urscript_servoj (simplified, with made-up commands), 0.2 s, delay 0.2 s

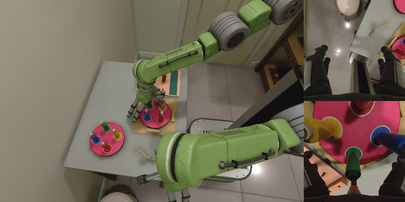R joints -24 17 36 26 29 -94 0, 537 12 2, 1 1 -100, 61 79 1, 126, tips 18 -99 128, 18 102 129, -18 101 129, -18 -102 129. L joints 21 -29 79 59 125 141 -144, 424 331 165, 0 0 -100, 37 -93 0, 126, tips 18 74 147, 18 -74 147, -18 -74 147, -18 74 147. Torso joints 798. Base. Camera 468 393 696, 6 -51 -86, -99 -11 -1
right: servoj([-0.4253, 0.3032, 0.6348, 0.4473, 0.5011, -1.6430, 0.0009])
right: rq_move(0)
right: set_thumb([0.018, -0.099, 0.128])
right: set_index([0.018, 0.102, 0.129])
right: set_middle([-0.018, 0.101, 0.129])
right: set_ring([-0.018, -0.102, 0.129])
left: servoj([0.3654, -0.5099, 1.3856, 1.0341, 2.1780, 2.4674, -2.5201])
left: rq_move(0)
left: set_thumb([0.018, 0.074, 0.147])
left: set_index([0.018, -0.074, 0.147])
left: set_middle([-0.018, -0.074, 0.147])
left: set_ring([-0.018, 0.074, 0.147])
set_torso([0.798])
set_base([0.000, 0.000, 0.0000])

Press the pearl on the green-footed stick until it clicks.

right: servoj([-0.4248, 0.3328, 0.5691, 0.4265, 0.4742, -1.5861, -0.0220])
right: set_thumb([0.018, -0.101, 0.126])
right: set_middle([-0.018, 0.102, 0.129])
left: servoj([0.3626, -0.4976, 1.3847, 1.0216, 2.1744, 2.4707, -2.5203])
set_torso([0.796])
